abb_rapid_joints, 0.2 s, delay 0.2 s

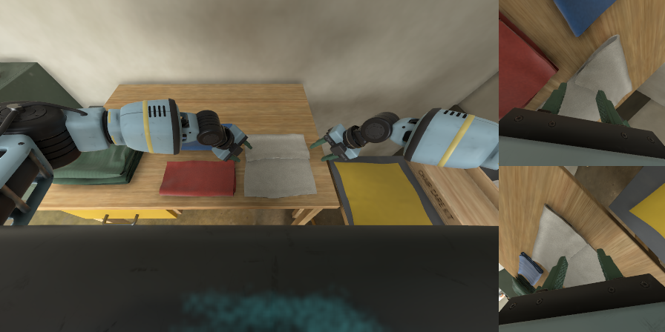R joints 103 57 -106 96 95 -40 -109, 539 -264 853, 27 41 -87, -54 -69 -49, 56. L joints 103 26 -106 94 71 -43 -66, 536 24 852, 27 -41 -87, 55 -68 49, 56. Torso joints 452. Base. Head 0 57. Camera 156 0 1353, 54 0 -84, 0 -100 0
T_ROB_R: MoveAbsJ [103.4,56.8,-106.5,96.3,95.0,-39.9,-108.5], vmax, fine, tool0;
T_ROB_R: g_MoveTo 55.8;
T_ROB_L: MoveAbsJ [102.8,26.1,-105.9,94.0,71.2,-43.0,-65.9], vmax, fine, tool0;
T_ROB_L: g_MoveTo 55.8;
Set_torso [452.5];
Set_base [0.0,0.0,0.0];
Set_head [0.0,57.4];

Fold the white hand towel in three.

T_ROB_R: MoveAbsJ [108.9,56.4,-112.4,107.4,78.4,-46.0,-71.8], vmax, fine, tool0;
T_ROB_L: MoveAbsJ [103.2,22.3,-105.3,99.9,65.7,-56.1,-39.2], vmax, fine, tool0;
